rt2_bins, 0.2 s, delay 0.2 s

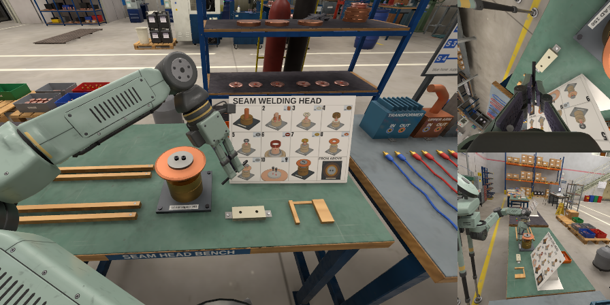R 589 -35 195, -21 -45 -87, 78 46 -43, 6. Base. Head -4 40. Camera 241 -5 538, 76 -5 -64, -6 -100 0

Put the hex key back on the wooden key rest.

0 121 93 111 150 96 107 255 128 128 128 128 128
